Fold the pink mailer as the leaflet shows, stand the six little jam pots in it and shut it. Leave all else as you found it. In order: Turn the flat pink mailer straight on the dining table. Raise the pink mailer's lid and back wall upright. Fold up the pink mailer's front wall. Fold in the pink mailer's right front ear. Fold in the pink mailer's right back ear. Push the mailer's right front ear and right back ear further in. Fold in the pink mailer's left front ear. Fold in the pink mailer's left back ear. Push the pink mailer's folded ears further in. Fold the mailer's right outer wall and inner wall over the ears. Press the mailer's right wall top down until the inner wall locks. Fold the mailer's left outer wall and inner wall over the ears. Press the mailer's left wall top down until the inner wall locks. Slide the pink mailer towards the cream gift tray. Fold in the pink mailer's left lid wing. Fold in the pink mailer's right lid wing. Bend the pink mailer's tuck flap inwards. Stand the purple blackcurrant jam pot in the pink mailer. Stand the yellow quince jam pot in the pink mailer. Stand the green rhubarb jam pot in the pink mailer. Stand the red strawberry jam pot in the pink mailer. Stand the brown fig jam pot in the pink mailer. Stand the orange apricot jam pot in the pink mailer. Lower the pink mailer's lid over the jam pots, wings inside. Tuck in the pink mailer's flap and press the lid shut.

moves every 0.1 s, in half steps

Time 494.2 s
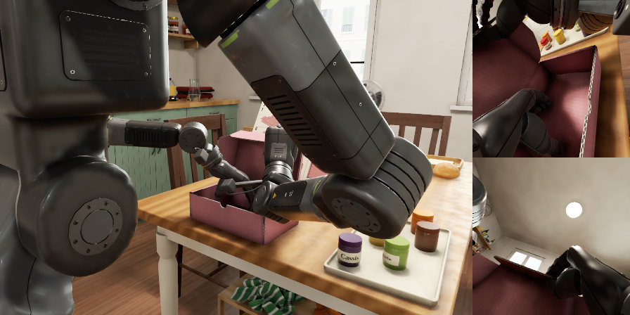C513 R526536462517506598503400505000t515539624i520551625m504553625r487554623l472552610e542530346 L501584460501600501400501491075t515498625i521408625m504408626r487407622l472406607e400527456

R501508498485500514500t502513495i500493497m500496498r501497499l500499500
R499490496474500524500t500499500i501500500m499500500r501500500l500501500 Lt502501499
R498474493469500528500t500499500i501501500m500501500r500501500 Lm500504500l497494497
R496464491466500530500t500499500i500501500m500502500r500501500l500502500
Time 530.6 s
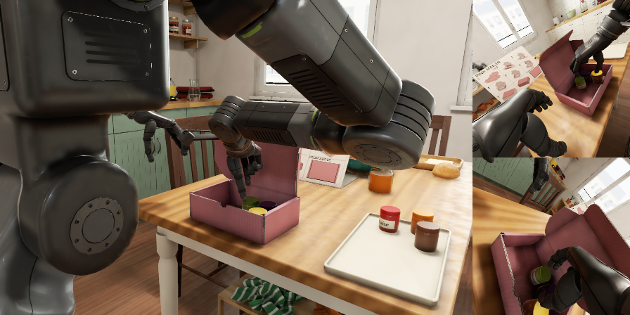C513 R506563447519598511506488599055t515512624i524581625m506582626r490540566l479539559e552514360 L455550477520597485407514465076t515499624i521408625m504408625r487407622l472406607e349492458

R572480411478496517500e565448415
R587486411475496520500e562438408
R590488412475496520500e555434404
R593486417477496520500
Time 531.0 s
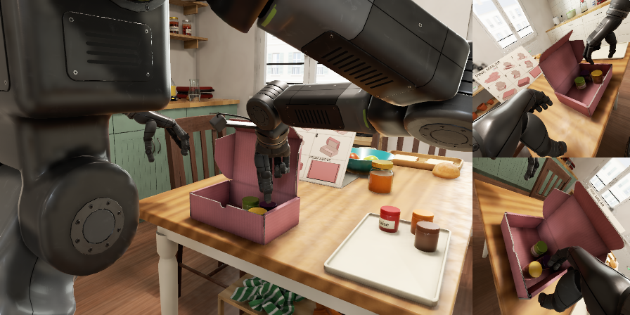C513 R520560429508600497503503600055t515512624i524581625m506582626r490540566l479539559e563503342 L455550477520597485407514465076t515499624i521408625m504408625r487407622l472406607e349492458

R600488429478500519500
R608490465483510514500
R615494505491520508500
R618496532497526503500
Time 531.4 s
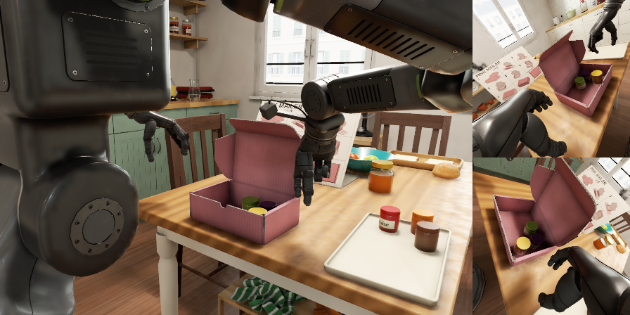C513 R540559421498599486508514599055t515512624i524581625m506582626r490540566l479539559e568494331 L455550477520597485407514465076t515499624i521408625m504408625r487407622l472406607e349492458

R618496545500528500500
R616496546500528500500e502490530
R616496546500530500500
R616494546501530498500
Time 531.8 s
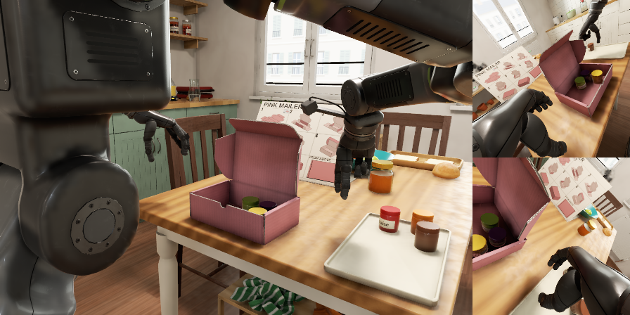C513 R563558429494599486526515595055t515512624i524581625m506582626r490540566l479539559e568492336 L455550477520597485407514465076t515499624i521408625m504408625r487407622l472406607e349492458

R614496546501530498500
R614496546501530498500
R608496542501528498500
R589496537501522498500
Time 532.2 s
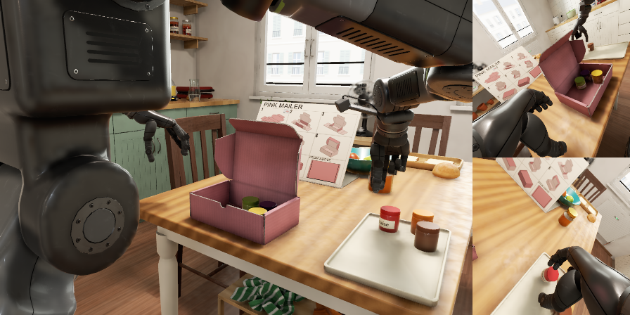C513 R584558438491599487544515588055t515512624i524581625m506582626r490540566l479539559e567492346 L455550477520597485407513465076t515499624i521408625m504408625r487407622l472406607e349492458

R567496526501518498500
R535498515
hold
hold
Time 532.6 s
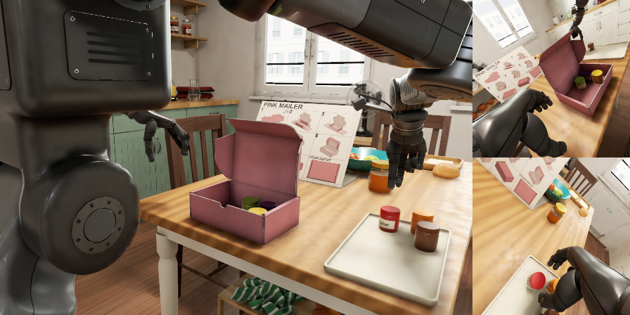C513 R593557442491599488551515585055t515512624i524581625m506582626r490540566l479539559e565493352 L455550477520597485407513465076t515499624i521408625m504408625r487407622l472406607e349492458

hold
hold
R501518498t500495500i500506500m500505500
R498536499e495510509
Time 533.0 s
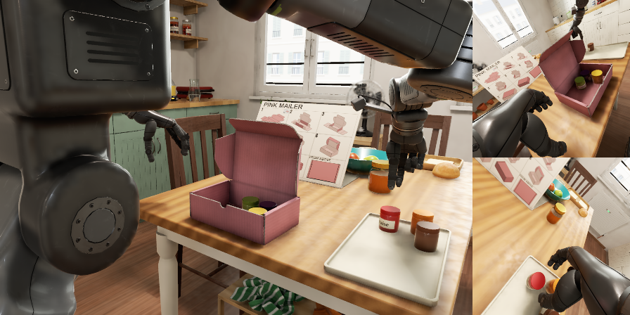C513 R593558442491599488551514585058t515511624i524583625m506583626r490540566l479539559e565493352 L455550477520597485407513465076t515499624i521408625m504408625r487407622l472406607e349492458

R498550499
R498550499t500498500
R499548498
R499542498
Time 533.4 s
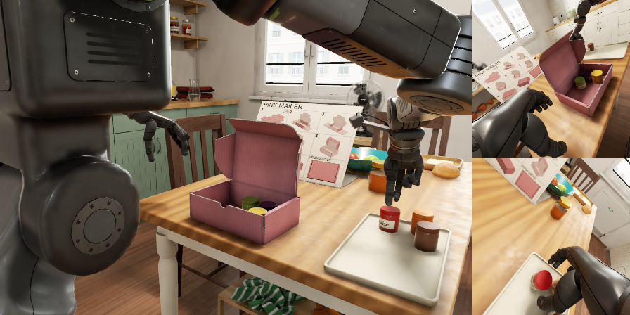C513 R593568442491599488551515585066t515507624i524587625m506587626r490540566l479539559e563497355 L455550477520597485407513465076t515499624i521408625m504408625r487407622l472406607e349492458

R498536499
R501532498
R501520498
hold
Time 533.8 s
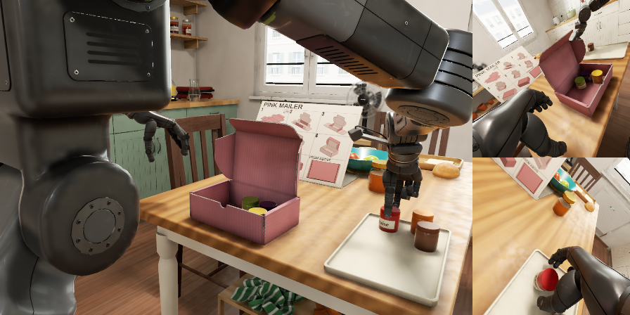C513 R593575442491599488551515585066t515506624i524587625m506587626r490540566l479539559e561500356 L455550477520597485407514465076t515499624i521408625m504408625r487407622l472406607e349492458

hold
hold
hold
Rt500503500i500496500m500497500
Rt500509500i500491500m500492500
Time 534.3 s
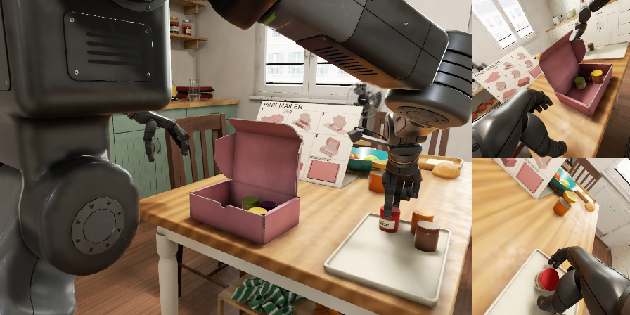C513 R593575442491599488551515585062t515508624i524585625m506585626r490540566l479539559e561500356 L455550477520597485407513465076t515499624i521408625m504408625r487407622l472406607e349492458

Rt500512500i500487500m500488500
Rt500512500i500488500m500488500
Rt500510500i500490500m500489500
Rt500507500i500496500m500500499
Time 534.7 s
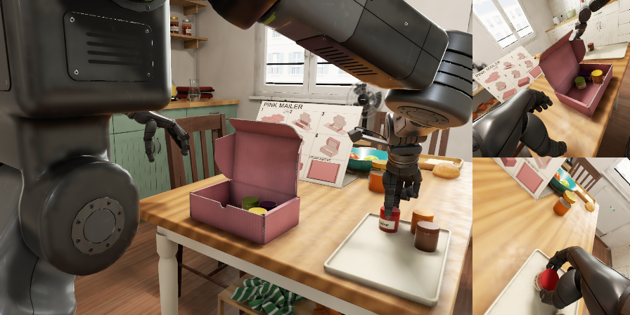C513 R593575442491599488551515585039t515518625i524572625m506573626r490540566l479539559e561500356 L455550477520597485407513465076t515499624i521408625m504408625r487407622l472406607e349492458

Rt500501500i499500500m500498499
Rt500506498i499498499m500496498r500501498l500501499
Rt501511497i499495499m500493498r500500497l501500497
Rt501512498l501500497
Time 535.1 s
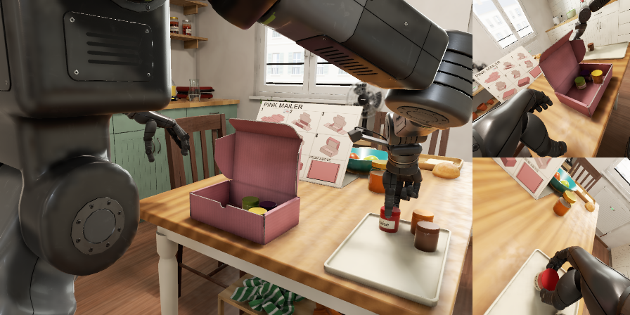C513 R593575442491599488551515585038t515520624i524572625m506573625r490540564l479539557e561500356 L455550477520597485407513465076t515499624i521408625m504408625r487407622l472406607e349492458

Rt501512498i499493499m500492498r500500497l501501497
Rr500500497l501501498
Rr500500497l500500498
Rr500501497l500500498
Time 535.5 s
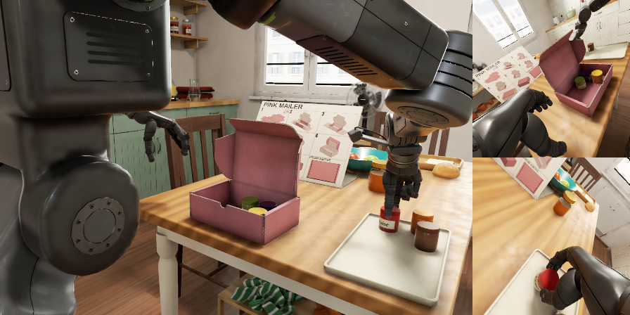C513 R593575442491599488551514585038t515519624i524572625m506573625r490540560l479540554e561500356 L455550477520597485407513465076t515499624i521408625m504408625r487407622l472406607e349492458

R499494498
R499476498m500493499r500501497l500501498
R500452500
R500432500
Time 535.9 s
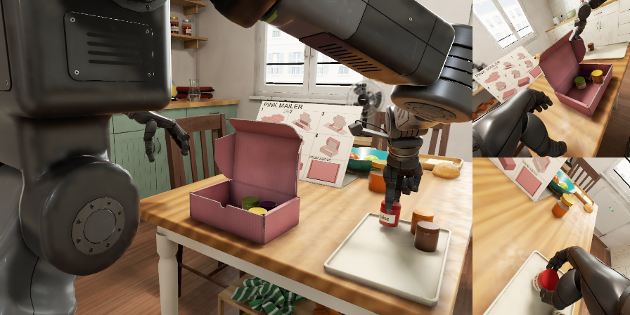C513 R593570443491599488551514585038t515520624i524572625m506573626r490541557l478541552e562498355 L455550477520597485407513465076t515499624i521408625m504408625r487407622l472406607e349492458

R500424500t500512498r500501499l500501499
R501430498
R498442499e512470493
R499466498i500494499r500501499
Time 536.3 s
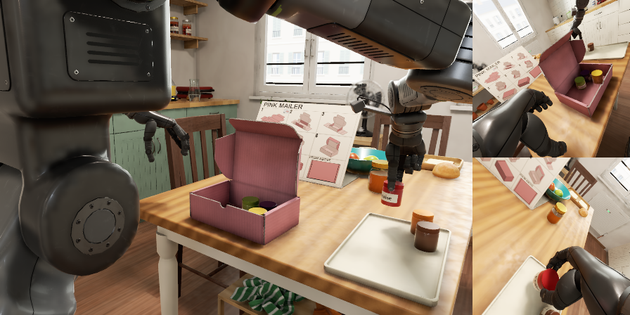C513 R593558443491599489551514585038t515520624i524571625m506573626r490542556l478542551e565493352 L455550477520597485407513465076t515499624i521408625m504408625r487407622l472406607e349492458

hold
hold
hold
R474496488500494500500
R447494476500486500500
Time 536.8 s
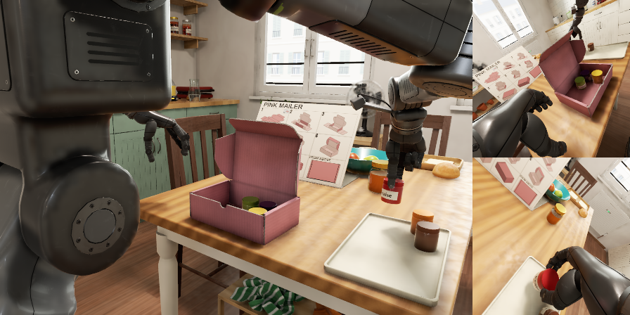C513 R592557442491599488550515585038t515520624i524571625m507573626r490543556l478542551e566492352 L455550477520597485407513465076t515499624i521408625m504408625r487407622l472406607e349492458

R417494463500478500500
R400492456500474500500
R391492453500472500500
R387494450499470502500e508494446
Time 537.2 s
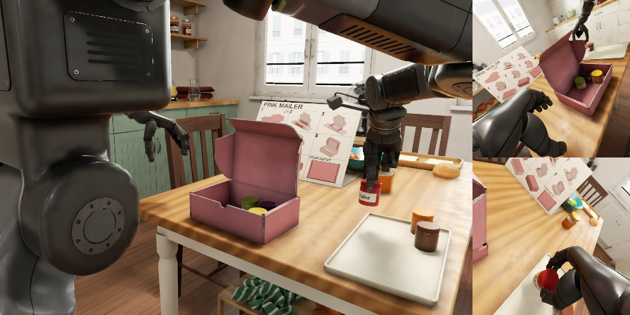C513 R574556435494599487536514592038t515520624i524571625m507573626r490543556l478542551e568492340 L455550477520597485407514465076t515499624i521408625m504408625r487407622l472406607e349492458

R387494452499470502500e505496454
R387494452499470502500e505494462
R387494452499472502500
R387494452499472502500
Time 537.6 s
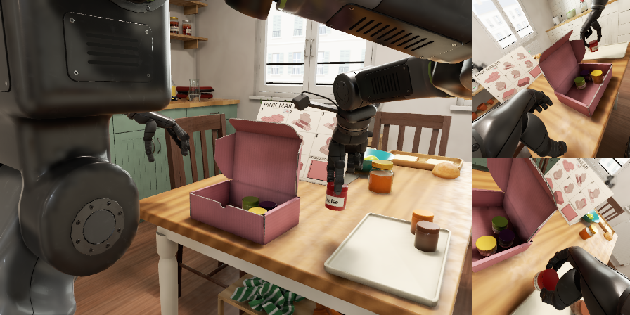C513 R553555426496599486517514597038t515520624i524571625m507573626r490543556l478542551e568491333 L455550477520597485407513465076t515499624i521408625m504408625r487407622l472406607e349492458

R387492460499470502500
R387494473499470502500
R392496506499474502500
R398500541499476502500
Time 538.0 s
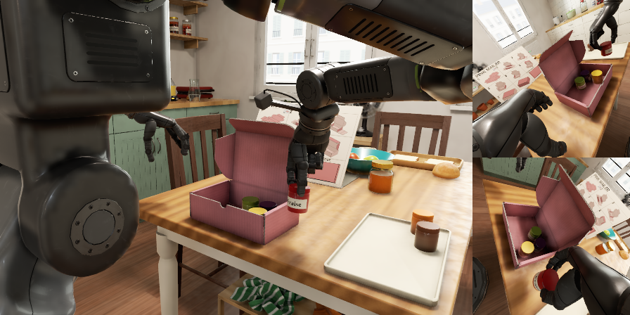C513 R531554421498599486499514599038t515520624i524571625m507573626r490543556l478542551e568494334 L455550477520597485407514465076t515499624i521408625m504408625r487407622l472406607e349492458

R405500568500478500500e480520603
R410500580500480500500t502512498
R411500582500482500500
R414504579500482500500
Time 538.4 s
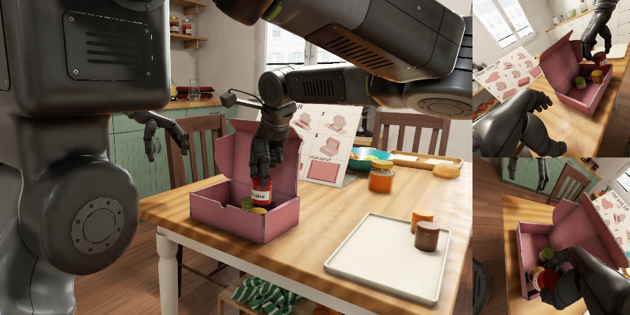C513 R513555435500599485485515598038t516519624i524571625m507573626r490543556l478542551e563498354 L455550477520597485407513465076t515499624i521408625m504408625r487407622l472406607e349492458

R426518568500484500500
R440536555502486501500
R467556534
R489568516
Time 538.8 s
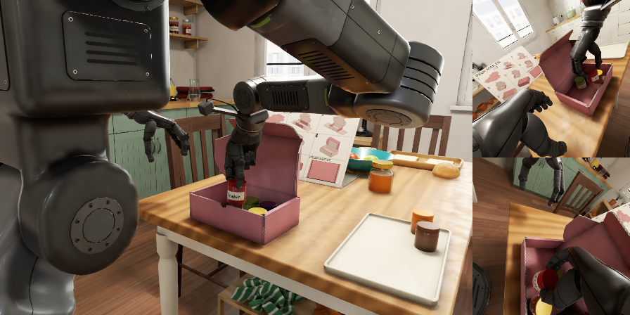C513 R501561447502599485476515596038t516519624i524571625m507573626r490543556l478542551e554503368 L455550477520597485407514465076t515499624i521408625m504408625r487407622l472406607e349492458

R502568501e485526500
R503556497
R501540498
R501530498
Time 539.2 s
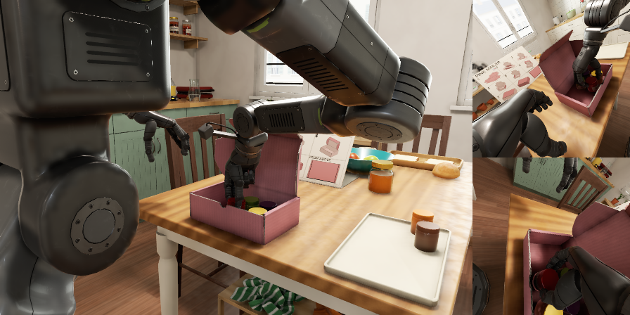C513 R501573448502599486476514596038t516519624i524571625m507573626r490543556l478542551e552507368 L455550477520597485407514465076t515499624i521408625m504408625r487407622l472406607e349492458

R501518498500500500500
hold
hold
Rt499512498
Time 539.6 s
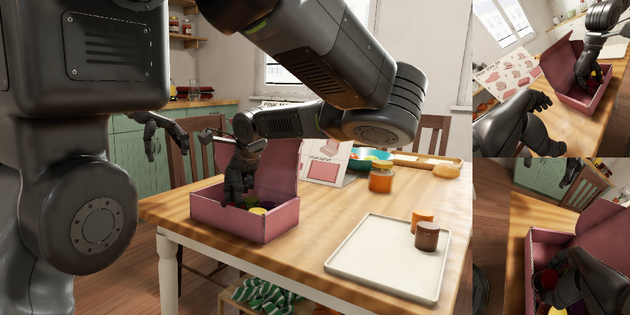C513 R501575448502599486476514596038t516519624i524571625m507572626r490543556l478542551e551509368 L455550477520597485407514465076t515499624i521408625m504408625r487407622l472406607e349492458

hold
Rt500506499i499497499m500497499
Rt501500500i500501500m500499500
Rt501499500m500501500
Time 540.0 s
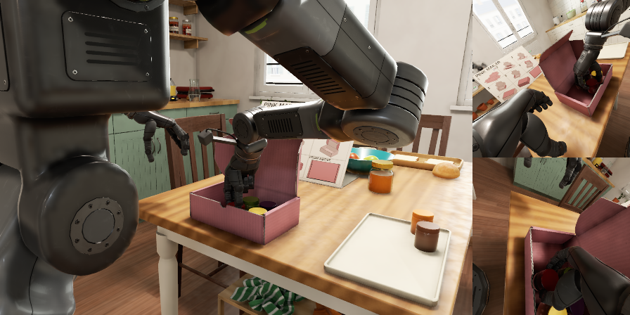C513 R501575448502599486476514596040t516518624i524572625m507573626r490543556l478542551e551509368 L455550477520597485407514465076t515499624i521408625m504408625r487407622l472406607e349492458

Rt500499500i500502500m500502500
Rt500499500i500502500m500503500
Rt500498500i500503500m500503500
Rt499493500i500508500m500508500r500500503l500499503
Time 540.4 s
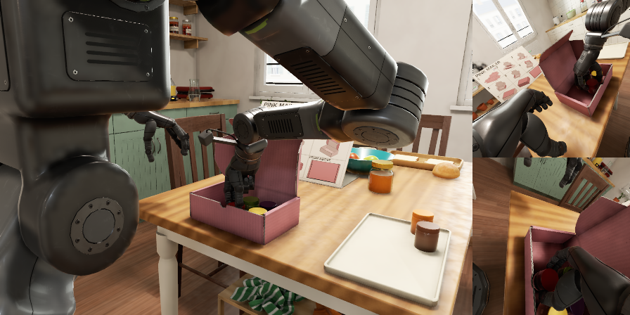C513 R501576447502599485476515596045t517515624i524575625m507576626r490543556l478541551e551509368 L455550477520597485407514465076t515499624i521408625m504408625r487407622l472406607e349492458

Rt499494500i500508500r500499504
Rt499498500r500498507l501498506
Rm500501500
R499486498r500500503l500500503
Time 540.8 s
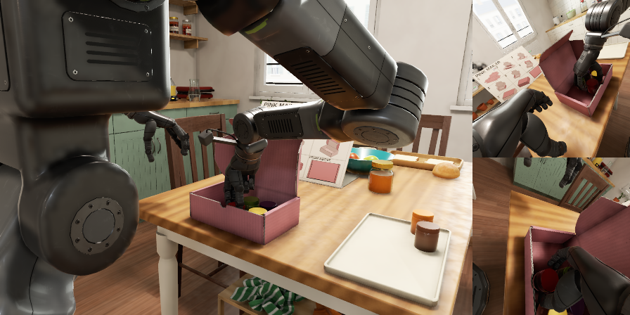C513 R501576447502599485476515596055t516512624i524582625m507582626r490541563l479539557e551509368 L455550477520597485407514465076t515499624i521408625m504408625r487407622l472406607e349492458

R499466496r500500502l500500502
R502446494502502499500r500500502
R509434492502504499500
R520440481506512495500l501500501
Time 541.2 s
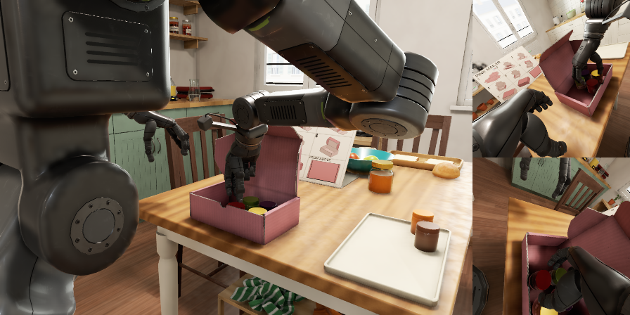C513 R502565447502599487478513597055t516512624i524582625m507582626r490541565l478539559e553506367 L455550477520597485407514465076t515499624i521408625m504408625r487407622l472406607e349492458

R538458463509522492500r500499501
R551478446514532487500
R555488439517534486500
R555492439517534486500e521506429
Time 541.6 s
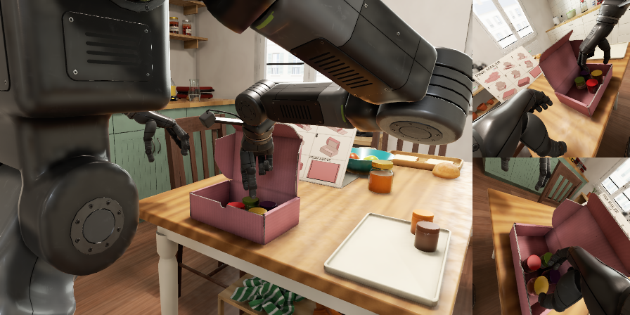C513 R511561437508600495498505600055t516512624i524582625m507582626r490540566l479539560e558505356 L455550477520597485407514465076t515499624i521408625m504408625r487407622l472406607e349492458

R555492441517534486500e518506432
R555492441517536486500e513506435
R555494441515536486500
R557494442515536486500
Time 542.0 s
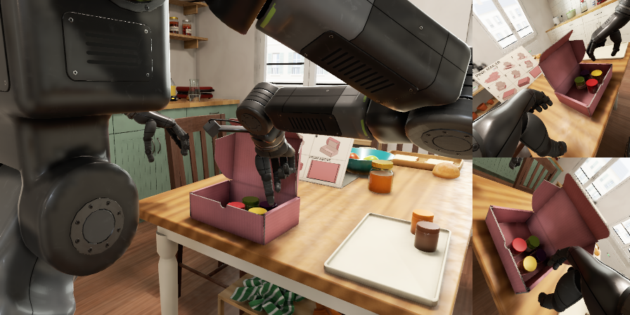C513 R522560426517598503522493597055t516512624i524582625m507582626r490540566l479539560e561506343 L455550477520597485407514465076t515499624i521408625m504408625r487407622l472406607e349492458

R558494444515534486500
R567494449514536487500
R584494462512536489500
R600496477507536492500e511480462
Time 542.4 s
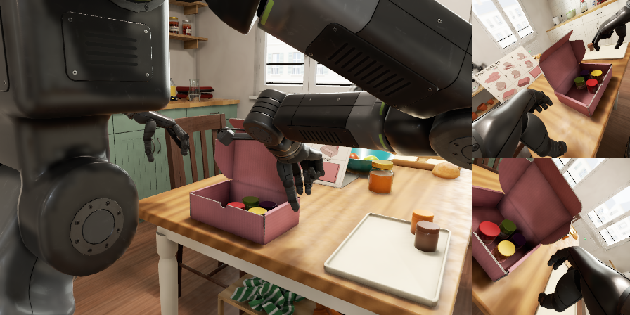C513 R537559418526596507543482588055t516512624i524582625m507582626r490540566l479539560e562507331 L455550477520597485407514465076t515499624i521408625m504408625r487407622l472406607e349492458

R612498493503532497500
R618496503501530498500
R619496506500530500500
R617496505500530500500
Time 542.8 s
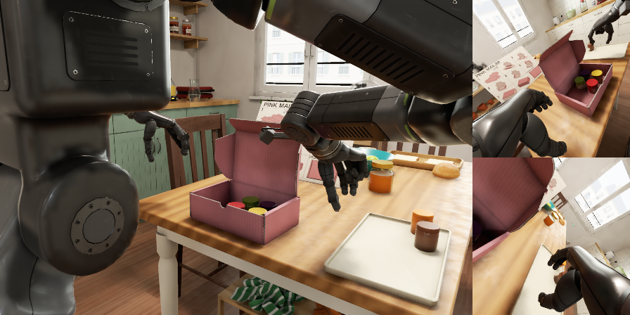C513 R559558418528596501560481577055t516512624i524582625m507582626r490540566l479539560e564503327 L455550477520597485407514465076t515499624i521408625m504408625r487407622l472406607e349492458

R619496506500532500500
R617496505500530500500e508484509
R617494505500530500500e508484515
R618494503501530498500e505488518
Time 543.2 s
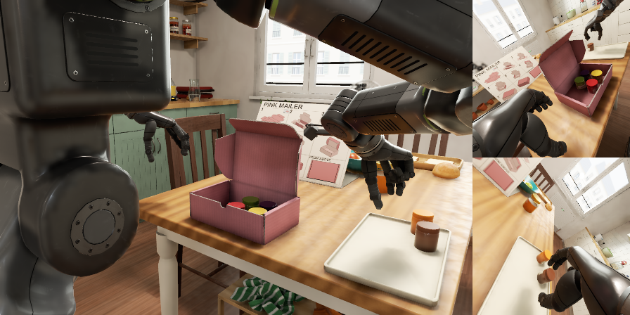C513 R582558419527596496575482563055t516512624i524582625m507582626r490540566l479539560e565499328 L455550477520597485407514465076t515499624i521408625m504408625r487407622l472406607e349492458

R615496505501530498500e501494523
R601496505501526498500e501496525
R580498503500520500500
R549496502501512498500
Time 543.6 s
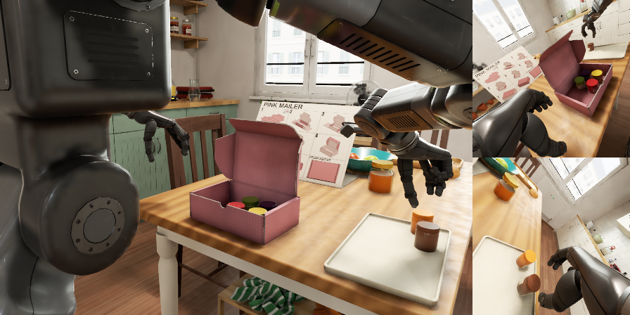C513 R600558419526596491584482551055t516512624i524582625m507582626r490540566l479539560e566498332 L455550477520597485407513465076t515499624i521408625m504408625r487407622l472406607e349492458

R523496500501506498500
hold
R501498498
hold
R501502498t499497500i499502500m500502500
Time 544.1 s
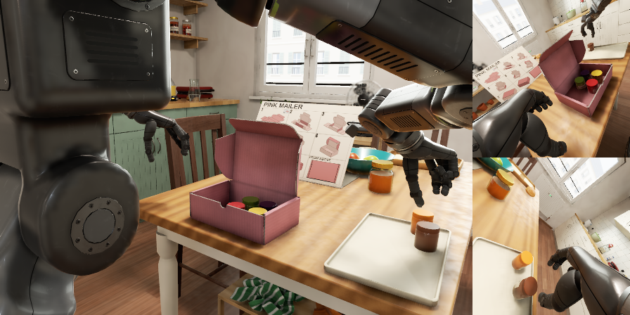C513 R602557419527596491585481549055t516512624i524582625m507582626r490540566l479539560e566499333 L455550477520597485407514465076t515499624i521408625m504408625r487407622l472406607e349492458

R501518498t499494500i499505500m500505500
R501536498
R499550498t500497500i500503500
R500552500
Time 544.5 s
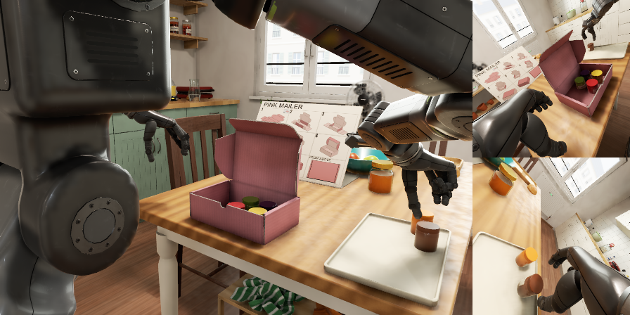C513 R602564419527596491585481549066t515507624i523587625m507587626r490540566l479539560e565501334 L455550477520597485407514465076t515499624i521408625m504408625r487407622l472406607e349492458

R500548500
R501542498
R499536498
R499532498
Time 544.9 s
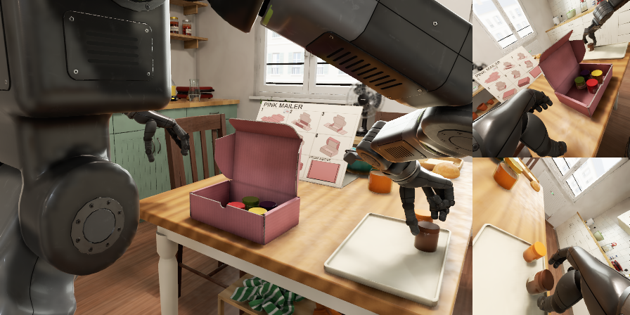C513 R602573419527596491585481549066t515506624i523587625m507587626r490540566l479539560e563505336 L455550477520597485407514465076t515499624i521408625m504408625r487407622l472406607e349492458

R501520498
hold
hold
hold
Rt500506500i500494500m500494500
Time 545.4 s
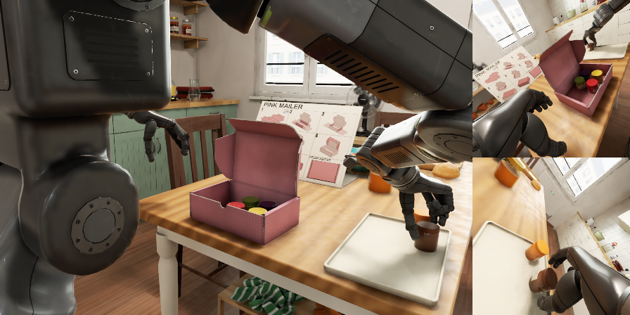C513 R602575419527596491585481549065t515507624i523587625m507587626r490540566l479539560e562506336 L455550477520597485407514465076t515499624i521408625m504408625r487407622l472406607e349492458

Rt500512500i500488500m500489500
Rt500512500i500488500m500488500
Rt500511500i500488500m500487500
Rt500509500i500495500m500494500
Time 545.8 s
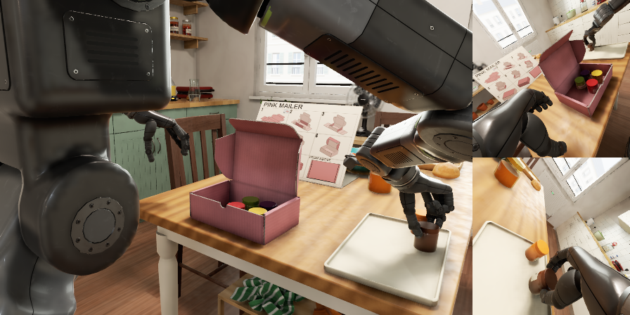C513 R602575419527596491585481549040t515518625i524573626m507574626r490540566l479539560e562506336 L455550477520597485407514465076t515499624i521408625m504408625r487407622l472406607e349492458

Rt500498500i501500500m500498499
Rt501504499i500499499m500497498r500500499
Rt501509498i499496499m499494498r500500497l500500498
Rt501513497i499494499m499493498
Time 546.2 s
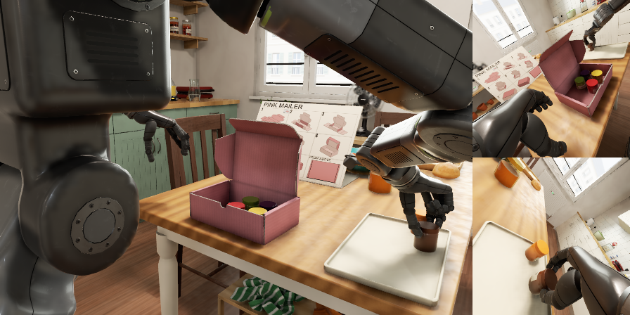C513 R602575419527596491585481549039t515519624i524572625m506573625r490540564l479539558e562506336 L455550477520597485407514465076t515499624i521408625m504408625r487407622l472406607e349492458

Rt501512498r500500497l501500497
Rt501513498i500493499m500492498r500500497
Rt500513498r500500497l500500498
Rr500500497l500500498
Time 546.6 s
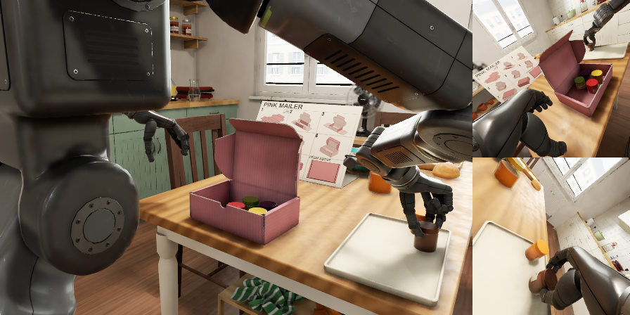C513 R602575419527596491585481549038t515519624i524571625m506572625r491540561l479539555e562506336 L455550477520597485407514465076t515499624i521408625m504408625r487407622l472406607e349492458

Rr500500497l500500498
R500488500e506490502
R500466500i499495499r500501498l500501498
R500442500
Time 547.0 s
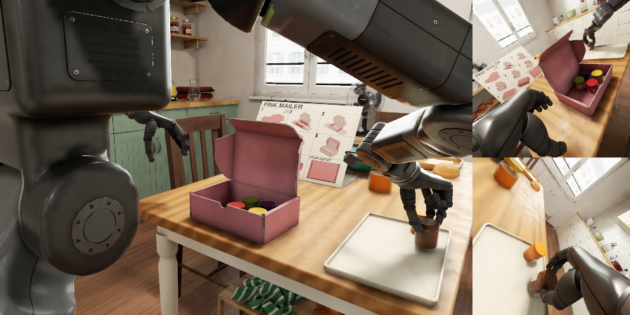C513 R602571419527596491585481549038t515519624i524571625m506572625r491540558l479540553e563505336 L455550477520597485407513465076t515499624i521408625m504408625r487407622l472406607e349492458

R498424499
R499426498r499501499l500501499
R500434500
R501456498
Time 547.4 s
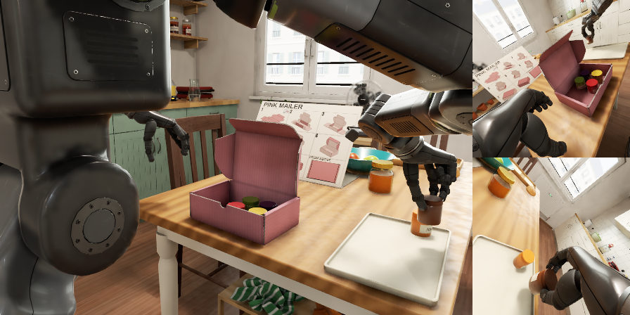C513 R602558419527596491585481549038t515519624i524571625m506572625r490541557l478541552e565500333 L455550477520597485407514465076t515499624i521408625m504408625r487407622l472406607e349492458

R500476500r500501499l500501499
hold
hold
Rm500494499r500502499
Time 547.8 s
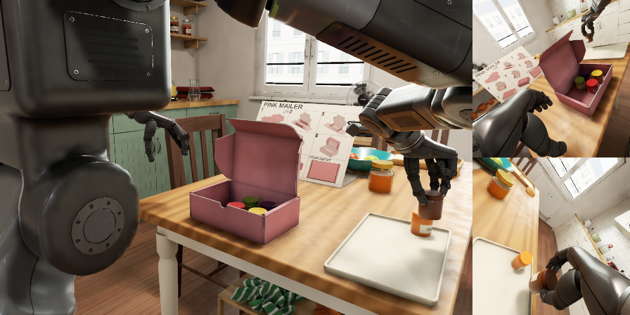C513 R602557419527596491585481549038t515519624i524571625m506572625r490542556l478542551e566499333 L455550477520597485407513465076t515499624i521408625m504408625r487407622l472406607e349492458

R494498498
R474496497500494500500
R447496495500488500500e503494484
R416496494500480500500
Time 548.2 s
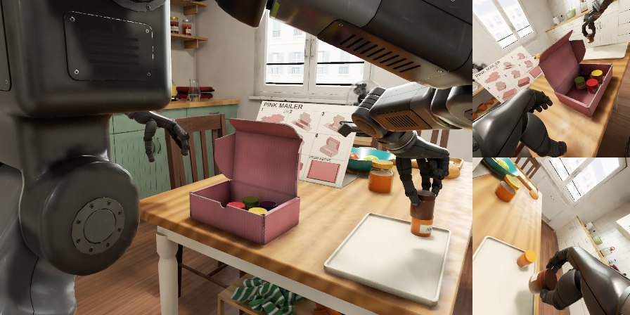C513 R596557419527596492582481553038t515519624i524571625m506573626r490543555l478542551e566499332 L455550477520597485407513465076t515499624i521408625m504408625r487407622l472406607e349492458

R395494494500474500500
R383494493499470502500
R381494492499470502500
R379496492499470502500
